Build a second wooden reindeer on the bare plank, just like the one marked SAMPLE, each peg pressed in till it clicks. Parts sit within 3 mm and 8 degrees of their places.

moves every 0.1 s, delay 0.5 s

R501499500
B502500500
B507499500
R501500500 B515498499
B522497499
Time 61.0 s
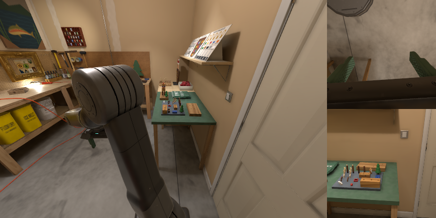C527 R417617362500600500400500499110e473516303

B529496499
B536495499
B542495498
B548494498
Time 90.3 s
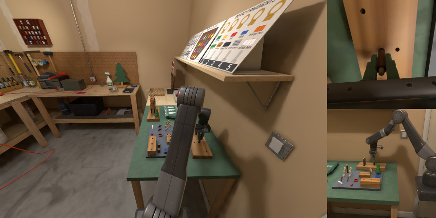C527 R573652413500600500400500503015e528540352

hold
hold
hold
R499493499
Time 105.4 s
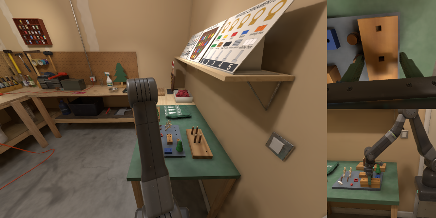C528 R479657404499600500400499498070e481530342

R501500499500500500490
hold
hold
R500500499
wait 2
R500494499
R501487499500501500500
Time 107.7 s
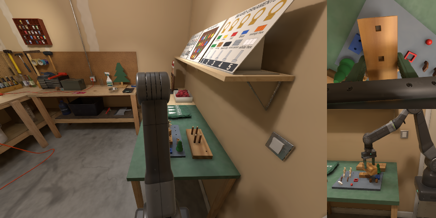C528 R498634410499600500441500581058e492523334

R529494507500533500500
R530493507500533499500
R530493507500534499500
R529493508501534500500
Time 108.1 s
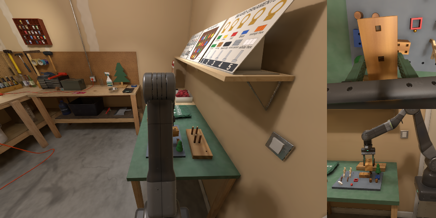C528 R511631413500600500489500599058e497524336

R528494508501534500500
R529494507500534500500
R529494507500533499500
R529494507500533499500
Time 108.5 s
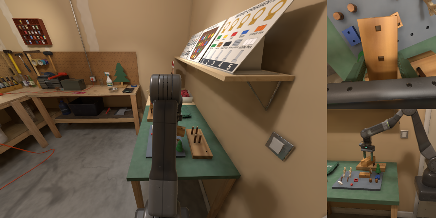C528 R524629417500600499540501592058e502526339

R528494507500533500500
R527495507500532500500
R524496506500528500500
R519498504500517499500
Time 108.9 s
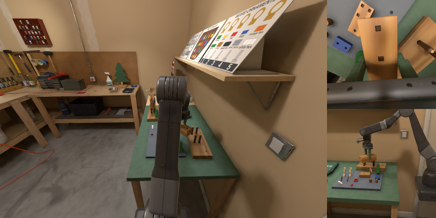C528 R537627420499600500580500560058e507528342

R514500503500507499500
R507500501
hold
hold
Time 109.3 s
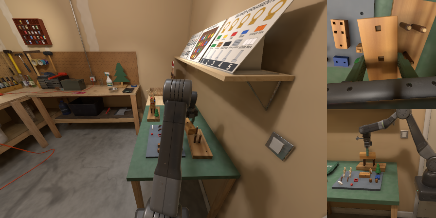C528 R550625424500600500599500514058e513532346

hold
hold
hold
R498498499
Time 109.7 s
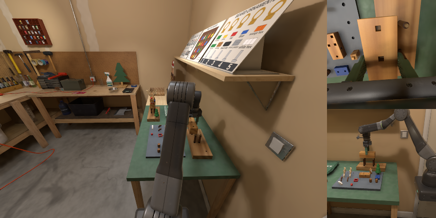C528 R556625425500600499600500497058e516534348

hold
R498498499
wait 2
R503499499
R509499499501500500500
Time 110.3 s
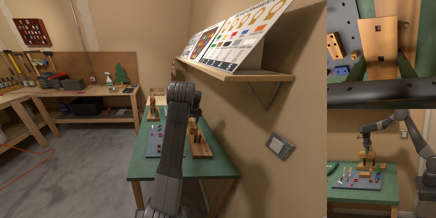C528 R556625425500600499600500497058e516534348

R517500498
R522502498501499500500
R522506498
R518509498
R510510498
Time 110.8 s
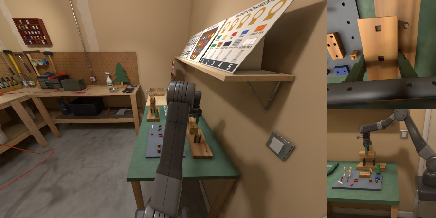C528 R557625425500600499600500498058e516534348

R503508499
R499507499
R499506499
R499506498
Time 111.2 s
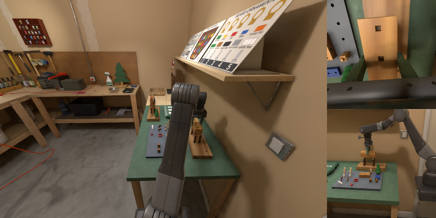C528 R566627425500600501600500498058e521536350

R499506498
R499505499
R499505499
R499506499
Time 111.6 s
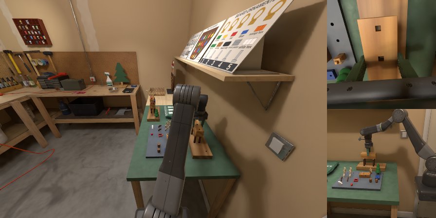C528 R568632425500600501600500498058e523538351

hold
hold
R499502499
R499500499501500500514
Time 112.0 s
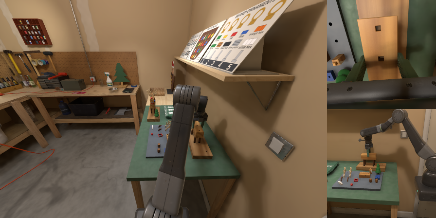C527 R568634425500600500600500498058e523539352

R499499499
hold
hold
hold
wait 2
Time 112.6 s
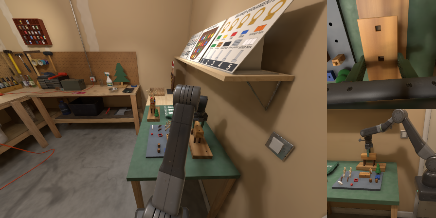C528 R568633425500600501600500498058e523539352

hold
R499494499
R499487499
R498475498500499500500
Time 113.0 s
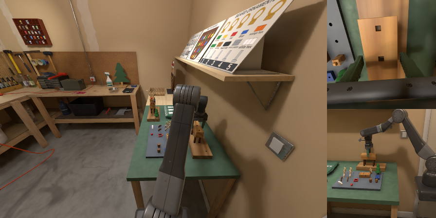C528 R568633425500600501600500498072e523538351

R495466496500496500500
R485464489500487500500
R475469481499477500500
R467484474499472500500
R463502471500471500488
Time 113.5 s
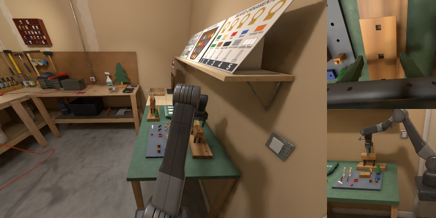C528 R568630425500600501600500499072e522538351

R463514471500471500500
R464519472500472500500
R464522472499472500500
R465523472499472500500
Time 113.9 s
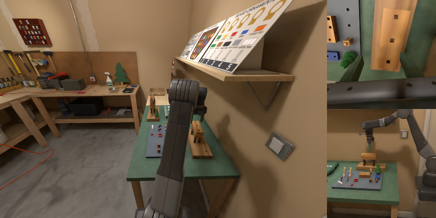C528 R560616419500600501597500523072e518531343

R469522475500474500500
R474519479500478500500
R482514485500487500500
R490509491500495500500
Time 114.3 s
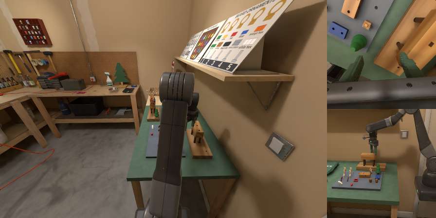C528 R544623407500600501578500562067e510523333

R496505496
hold
R500499499500500501500
R500499499
